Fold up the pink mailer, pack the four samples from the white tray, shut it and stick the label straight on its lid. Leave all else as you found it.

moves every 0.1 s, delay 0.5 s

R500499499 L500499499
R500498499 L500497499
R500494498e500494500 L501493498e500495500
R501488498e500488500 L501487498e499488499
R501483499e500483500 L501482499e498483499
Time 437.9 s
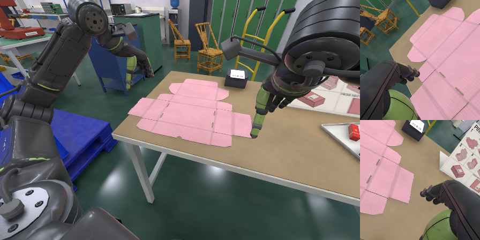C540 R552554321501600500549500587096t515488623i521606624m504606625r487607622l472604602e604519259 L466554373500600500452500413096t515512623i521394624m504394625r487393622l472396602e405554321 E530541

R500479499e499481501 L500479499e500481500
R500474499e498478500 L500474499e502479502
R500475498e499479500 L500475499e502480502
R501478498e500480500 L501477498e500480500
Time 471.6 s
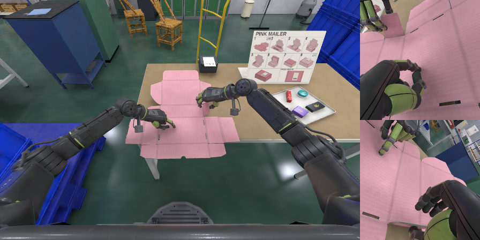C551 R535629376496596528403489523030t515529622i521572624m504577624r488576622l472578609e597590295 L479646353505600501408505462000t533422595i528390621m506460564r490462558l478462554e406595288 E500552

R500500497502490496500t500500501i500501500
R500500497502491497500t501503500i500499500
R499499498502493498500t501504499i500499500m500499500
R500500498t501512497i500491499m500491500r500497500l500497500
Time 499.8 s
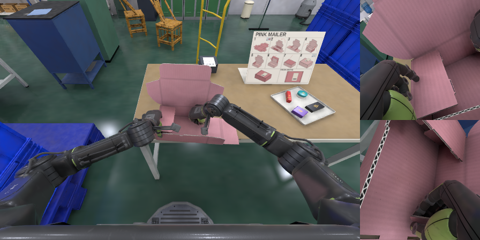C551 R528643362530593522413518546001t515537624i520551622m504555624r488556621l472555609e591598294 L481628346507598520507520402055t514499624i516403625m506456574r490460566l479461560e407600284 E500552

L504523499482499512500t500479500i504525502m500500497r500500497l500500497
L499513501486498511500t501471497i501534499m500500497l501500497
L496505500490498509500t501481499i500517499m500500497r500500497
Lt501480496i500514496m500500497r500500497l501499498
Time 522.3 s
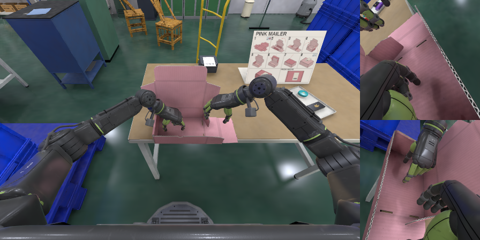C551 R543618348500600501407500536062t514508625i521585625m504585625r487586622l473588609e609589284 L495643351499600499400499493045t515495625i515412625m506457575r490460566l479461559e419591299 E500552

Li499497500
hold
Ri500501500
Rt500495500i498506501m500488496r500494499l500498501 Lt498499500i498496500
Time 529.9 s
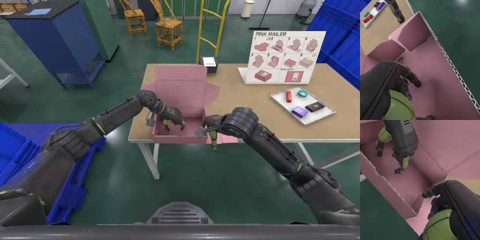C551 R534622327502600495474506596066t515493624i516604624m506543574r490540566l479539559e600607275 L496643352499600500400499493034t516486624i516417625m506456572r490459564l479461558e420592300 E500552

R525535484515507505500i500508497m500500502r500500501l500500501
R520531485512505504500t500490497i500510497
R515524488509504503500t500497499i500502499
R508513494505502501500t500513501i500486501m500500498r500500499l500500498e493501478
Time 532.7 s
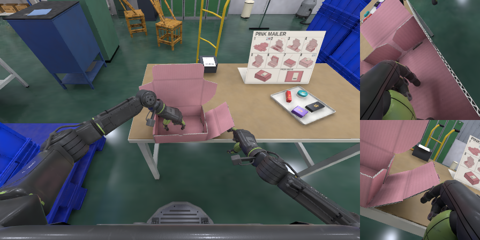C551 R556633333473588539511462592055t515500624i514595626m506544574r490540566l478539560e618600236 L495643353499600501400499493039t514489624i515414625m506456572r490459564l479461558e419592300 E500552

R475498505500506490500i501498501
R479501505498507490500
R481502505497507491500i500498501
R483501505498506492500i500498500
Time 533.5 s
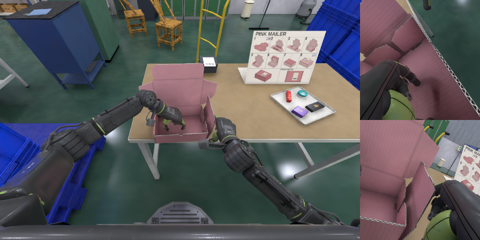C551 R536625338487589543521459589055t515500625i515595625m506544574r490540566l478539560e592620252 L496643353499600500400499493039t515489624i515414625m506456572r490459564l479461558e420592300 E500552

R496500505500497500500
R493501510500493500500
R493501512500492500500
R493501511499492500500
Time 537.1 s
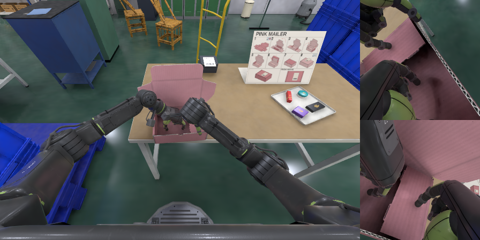C551 R525626347529595496507502600048t515499624i522581627m506544574r490540566l478539560e570609290 L496643352499600501400499493043t516492624i515412625m506456572r490459565l479461558e420592300 E500552

R502500496i496503498 L499506498
R501500496i497500499 L499507498
R501500496i499497500
R501502497500499503500i501495501
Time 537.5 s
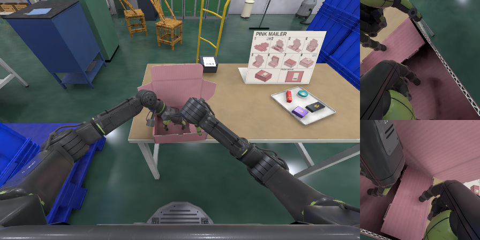C551 R525626347529595496507502600058t515497624i518597626m506544574r490540566l478539560e570609290 L496643352499600501400499493043t516492624i515412625m506456572r490459565l479461558e420592299 E500552

R501506498500498506500i502493502
R502509498501496510500i502492503
R502512497501495513500i503491503
R501515498497496509500i505490503
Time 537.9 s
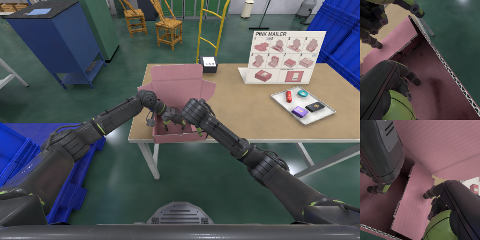C551 R526625346530595496507502600064t515496624i512606623m506544574r490540566l478539560e571609290 L496643353499600501400499493043t516493624i515413625m506456572r490459565l479461558e420592300 E500552

R498516498492498501500i506489504 L499507499
R496518499488500494500i507487504
R495520499484501490500i508486505
R499519499484501489500i508483505e486490517
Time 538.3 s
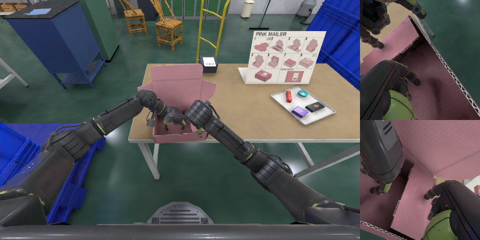C551 R526627346519598500503499600063t515496624i510604623m506544574r490540566l478539560e576612284 L496643353499600501400499493043t515493624i515413625m506456572r490459565l479461558e420592300 E500552

R503511501488502491500i503486503e494486518
R503501501493502495500i501494501e498488514
R502499499i499498500
Ri498501499
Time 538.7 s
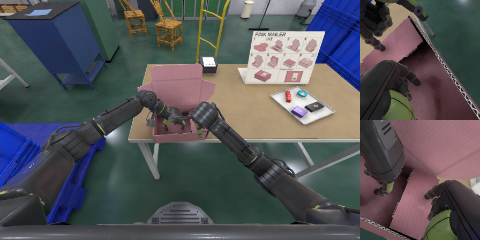C551 R525629346520598496501504600064t515496624i512606623m506544574r490540566l478539560e572611288 L496643353499600502400499493043t515493624i515413625m506456572r490459565l479461558e420592301 E500552

Ri497502499
Ri497503499
R502499499501498500500i497504499
R505498498503495502500i498505499
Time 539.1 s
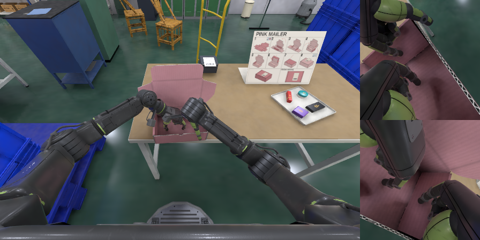C551 R525633345530594482505517598056t515496624i520590628m506544574r490540566l478539560e571607291 L496643353499600501400499493044t516493624i516413625m506456572r490459565l479461558e420592300 E500552

R508498498504490504500i497506499
R510498499503486506500i497506498
R511498500502483507500i496505498
R510499500502483507500
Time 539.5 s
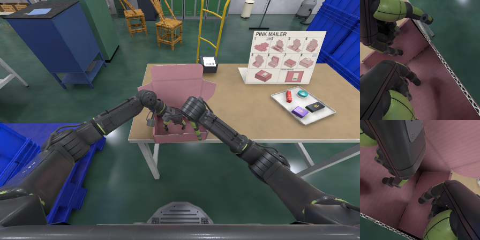C551 R525633345530594481505518598057t515496624i518591627m506544574r490540566l478539560e571607292 L496643353499600501400499493044t516493624i516413625m506456572r490459565l479461558e420592300 E500552

R510499501501483507500
R510499501500482506500
R510499502500482506500i498501500
R510499503500482506500i498500500
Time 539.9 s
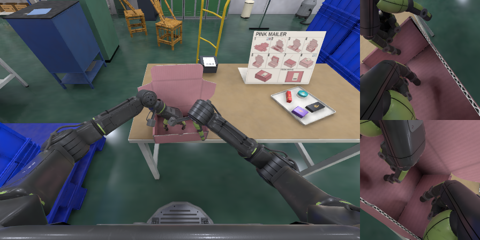C551 R528632344527596489489514598059t515496624i517596626m506544574r490540566l478539560e579608289 L496643353499600501400499493044t516493624i516413625m506456572r490459565l479461558e420592300 E500552

R509499504499482504500
R508499505498482503500
R508499506497482503500i499498501
R508498507497482502500t500502500i500495501
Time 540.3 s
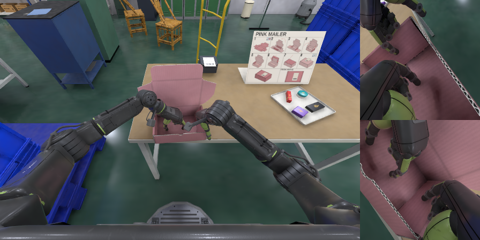C551 R531632345519598497458511590061t515496624i515600624m506544574r490540566l478539560e593606283 L496643353499600501400499493044t516493624i516413625m506456572r490459565l479461558e420592300 E500552

R505498507497483501500t500506501i501491502r500500499
R502499506497485499500t500508501i501490501m500500498r500500498l501500498
R500499506497487498500i500491501r500500497
R499499505497488498500m500500497
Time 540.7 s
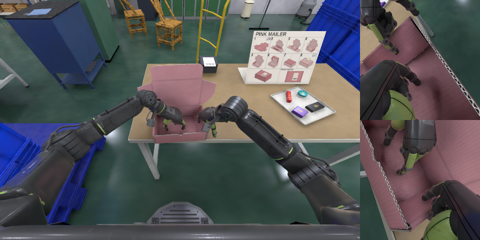C551 R534632346514599498437510577061t515496624i514600625m506544574r490540566l478539560e598603282 L496643353499600501400499493044t516494624i516413625m506456572r490459565l479461558e420592300 E500552

R499499505497488497500t500503500i500493501l500500499
R499500505497488497500
R498500505497489497500t500502500i500494500r500501499l500500499
R498500505497489497500t500502500
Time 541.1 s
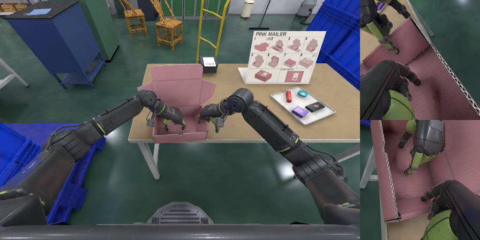C551 R536632349513599496420513558054t515501625i515596626m506544574r490540566l479539559e599599285 L496643353499600501400499493044t516494624i516413625m506456572r490459565l479461558e420592300 E500552

R498500504498488497500t500502500i500496500
R497501504499488496500t500503500i500495500
R496502503499488495500t500503500
R495502503499487495500t500503500i500496500
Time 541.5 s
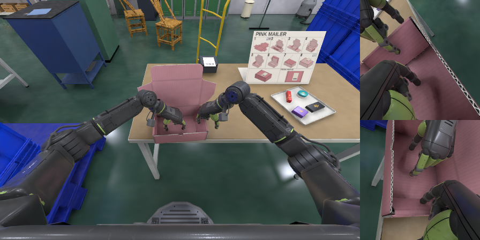C551 R536632351518598494411518542047t515505625i515591626m506544571r490540563l479539557e596596291 L496643353499600501400499493044t516494624i516413625m506456572r490459565l479461558e420592300 E500552

R496502503499487495500t500504499i500496500
R495503503499488495500t500504499i500496500
R495503502500489495500t500504499i500495499
R495503501500491496500t500506499i500493499
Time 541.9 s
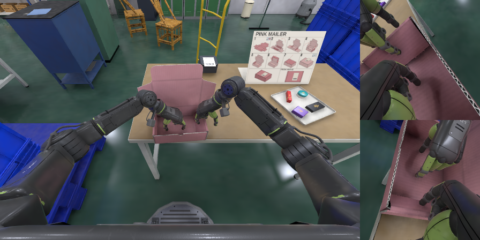C551 R534632353525597495406525522042t515508625i515586626m506544571r490541563l479539557e590593297 L496643353499600501400499493044t516494624i516413625m506456572r490459565l479461558e420592300 E500552

R496504500500493498500t500506499i500492499
R496506500500495499500t500506500i500493500
R497506500500497499500t500506500i501494500
R498504500500498499500t500506500i501494500
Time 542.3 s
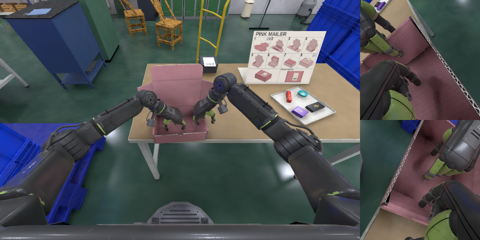C551 R533633355532595499405532504035t515513625i515582626m506544571r490541563l479539557e585591301 L496643353499600501400499493044t516494624i516413625m506456572r490459565l479461558e420592300 E500552

R500503500500498500500t500505499i501494499
R501503500t500505499i500495499
R502503500t500504500i500495500
R502503500t500503500i500496500
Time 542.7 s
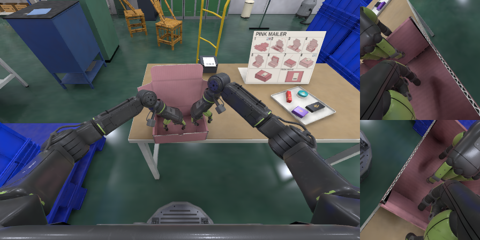C551 R531635355535594502406535495025t515519624i515575625m506544571r490541563l479539557e583590302 L496643353499600501400499493044t516494624i516413625m506456572r490459565l479461558e420592300 E500552

R503502499i500496500
R504503499500500501500
R504503500
hold
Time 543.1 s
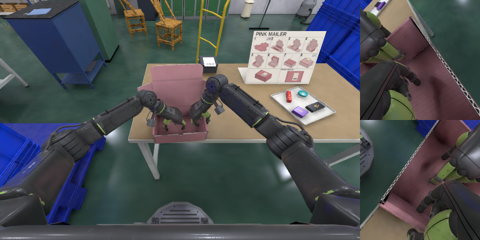C551 R531637356535594503407535492016t516525623i516569624m506543571r490541563l479539557e582591302 L496643353499600501400499493044t516493624i516413625m506456572r490459565l479461558e420592300 E500552

hold
hold
hold
hold
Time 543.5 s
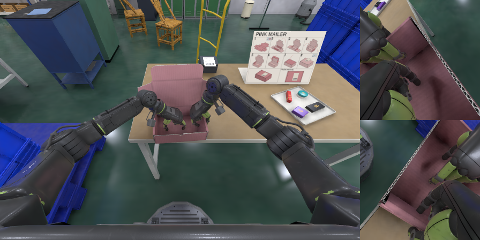C551 R531637356534594503406534492013t516528623i515568625m506543571r490541563l479539557e583591302 L496643353499600501400499493043t516493624i516413625m506456572r490459565l479461558e420592300 E500552

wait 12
R504503500500500501500
R505502500499500508500
R506501500499500514500
R507500500499501517500
R506499500499501516500t500503500i501494499
R506499500499501513500
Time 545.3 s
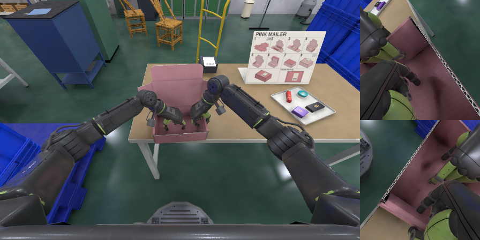C551 R531637356532595503406532492012t516528623i515568625m506543571r490541563l479539557e583591302 L496643353499600501400499493043t516493624i516413625m506456572r490459565l479461558e421592300 E500552

Rt500506499i500494499
Rt500508498i500494499
R500499500500500500500t500510498i500493499m500499498 L500499500
Rt501511497i501492498r500499499
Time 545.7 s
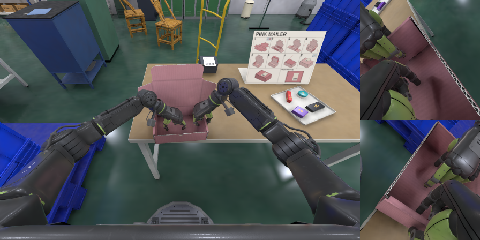C551 R531637355513599502401513491013t516528623i516567625m506544571r490541563l479539557e587594298 L496643353499600501400499493043t516492624i516412625m506456572r490459565l479461558e420592300 E500552

Rt501513497i501491498l500501499
R501499498t501515496i501491497m500499498r500500499
Rt501516496i501491498
Rt501517495i501490497
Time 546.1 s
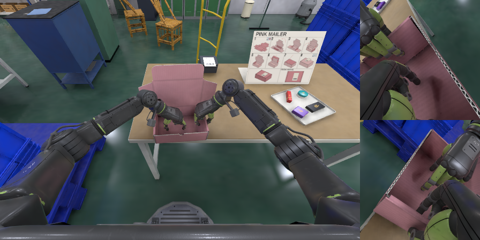C551 R531637355505600501401505491012t516528624i516564624m506545572r490541563l479539557e588595296 L496643353499600501400499493043t515491624i515411625m506456572r490459565l479461558e421592300 E500552

R500499499500500502500t502518495i502489497r500500499 L500501498
R502500499499500505500t502520494i502488496m500499498l500500499 L499503498
R502500499499501506500t502521493 L498504497
R502500499t502522493i502487495m500499498
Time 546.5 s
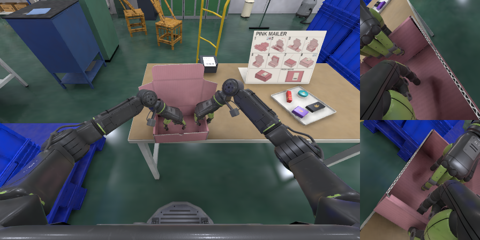C551 R531637355505600501401505491010t516528624i516561624m506545571r490541562l478540556e588595296 L496643352499600501400499493044t515493624i515412625m506456572r490459565l479461558e420592299 E500552

Rt502523492i502486495m500499498
Rt502524491i502485494r500501499l501500499
Rt503525491i503484494m500499498
Rt503526490i503483493
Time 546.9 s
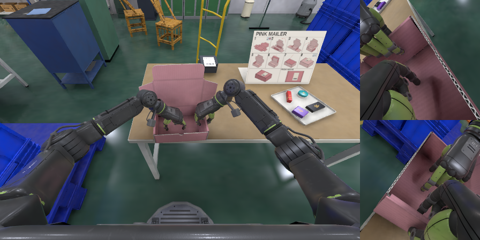C551 R531637355500600500400500491010t516529624i516560624m506546571r490541561l478540555e589596295 L496643352499600501400499493044t514493624i515412625m506456572r490459565l479461558e420592299 E500552

Rt503527490i503482493
Rt503528489i503481492m500499498r499500499
hold
Rt504530488i504479491l500501499
hold
Ri504477490m500499498r500501499
Rt504531487i504476489r500501498l500500499
R500500499500500498500m500500497
R499501498500500492500t503532486r500501498l500500498
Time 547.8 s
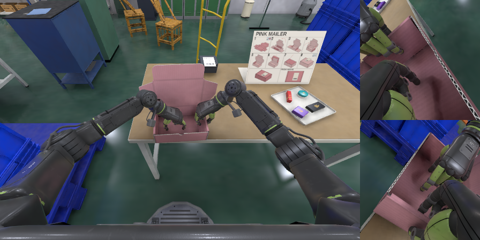C551 R531637355500600500400500492009t516530624i516560624m506548571r490542559l479541553e589596295 L496643352499600501400499493044t514493624i515411625m506456572r490459565l479461558e420592299 E500552

R498502499501500487500t503529488i504478490
R498503499501500485500t504527489i504480491m500499498l500501499
R498503499501500484500t503526491i503482493m500499498
R498504499501500483500i503483494
R500504499501500486500t503532486i503480492m500499498
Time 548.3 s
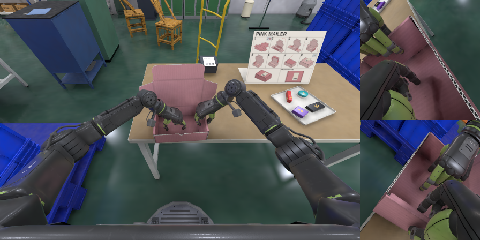C551 R531637355501600500400501492009t516530624i516560624m506548570r490543557l478541553e589596295 L496643352499600501400499493044t514493624i515411625m506456572r490459565l479461558e420592299 E500552

R501504499501500491500t504537483i504477490
Rt505543478i505471486m500499498
R503504499500500496500t504542479i505470485
Rm500499498
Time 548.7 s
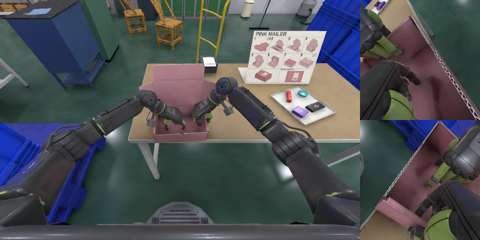C551 R531637355524597502403524492011t516528624i516560623m506547566r490543556l478542551e584592300 L496643352499600501400499493044t514493624i515411625m506456572r490459565l479461558e420592299 E500552

Rt505541479
R498502498t505539479i504478489
Rt505539479i504477489
hold
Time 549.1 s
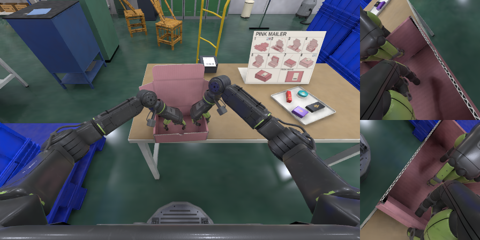C551 R530637355530595503405530492010t516528624i516560623m506546564r490543556l478542551e583592301 L496643353499600501400499493044t514493624i515411625m506456572r490459565l479461558e420592299 E500552

hold
hold
R497501498500500500500t506537479i505476487
R498500499500500505500
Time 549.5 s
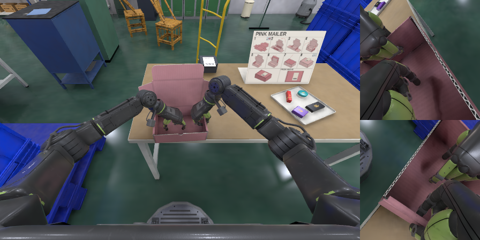C551 R531637355533595503406533492000t516535622i517553621m506545563r490543556l478542551e583591301 L496643352499600501400499493045t514494624i515412625m506456572r490459565l479461558e420592299 E500552

R499500499499500510500
R500499499499499513500t506539478
R501499499499499515500
R501499499499500515500t506539478i505478488
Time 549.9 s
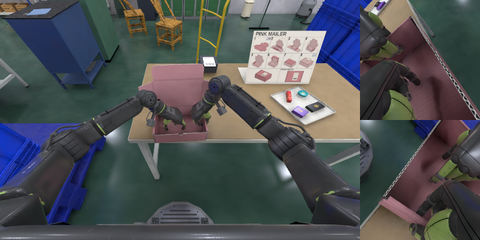C551 R531637355533594503406533492000t516535623i517553622m506545563r490543556l478542551e583591301 L496643352499600501400499493045t514494624i515412625m506456572r490459565l479461558e420592299 E500552

R502500499498501515500t505539478i504479488
R502500500498501515500i504481489m500498500
R503501500499501513500i504483490
R503502500499501509500t506542478m500498500
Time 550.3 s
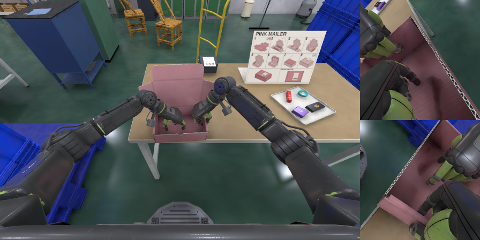C551 R531637355520598502402521492000t516534623i517552622m506547563r490543556l478542551e586593299 L496643352499600501400499493044t514494624i515412625m506456572r490459565l479461558e420592299 E500552

Rm500498500
Ri503484491
Rt506542477m500497500
Rt506543476
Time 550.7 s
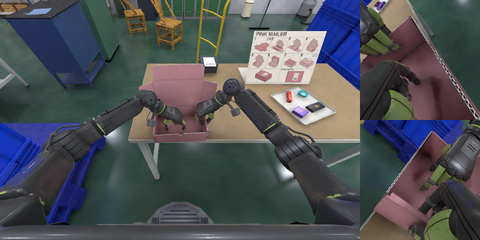C551 R531636355502600500400502491003t516531624i518549621m506549565r490543556l478542551e588595296 L496643352499600501400499493044t514493624i515411625m506456572r490459565l479461558e420592299 E500552

R502504500499501501500t505539480i502487493m500498500
R502505500499501498500t505536483i501490495
R503508499499501495500t505534484i501491496
R504511499499501492500t504533485i501492496
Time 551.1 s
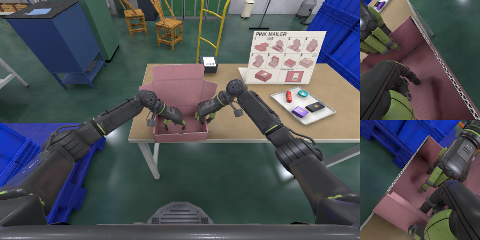C551 R531636355496600501401497490004t517531624i518549622m506550566r490543556l478542551e589596295 L496643353499600501400499493044t514493624i515411625m506456572r490459565l479461558e420592300 E500552

R505513500499501490500t504531486i501493496m500497500
R505514500499501491500t501527489i503484491
R506514499499501494500i503484491m500497500
Ri503484492
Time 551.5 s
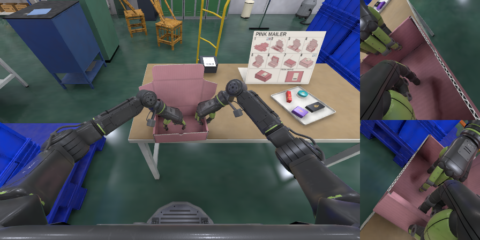C551 R531636356499600501400499491004t517532624i518550622m506550566r490543556l478542551e589596296 L496643353499600501400499493044t514493624i515412625m506456572r490459565l479461558e420592300 E500552

Rt502525490i502485493m500498500
hold
hold
R505508499
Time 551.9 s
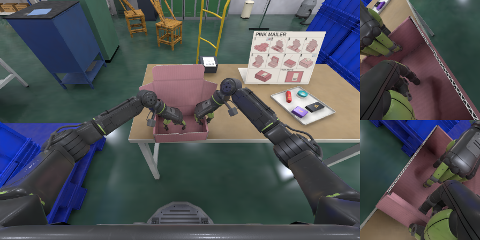C551 R532637356513599503401513491002t517534623i517552622m506549565r490543556l478542551e588594298 L496643353499600502400499493044t513493624i515411625m506456572r490459565l479461558e421592300 E500552

R504504499
R503503499
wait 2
B501498500
B503491499
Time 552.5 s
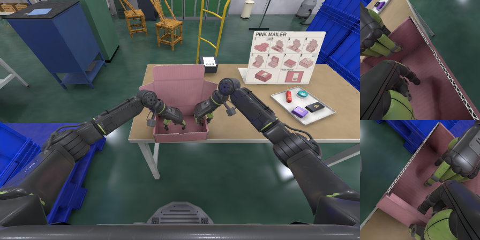C551 R532637356515599503402516491002t517533623i518552622m506548564r490543556l478542551e587594298 L496643353499600501400499493044t513493624i515411625m506456572r490459565l479461558e421592300 E500552

B506482498
B509473497
B512463497
B515455496
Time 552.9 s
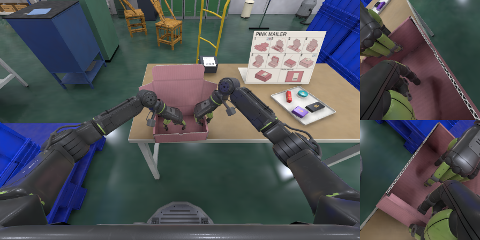C551 R532637356515599502402515491002t517533623i518552622m506548564r490543556l478542551e587594298 L496643353499600501400499493044t514493624i516412625m506456572r490459565l479461558e420592300 E500552

B517450495
B519445494
B520440494
B520438494
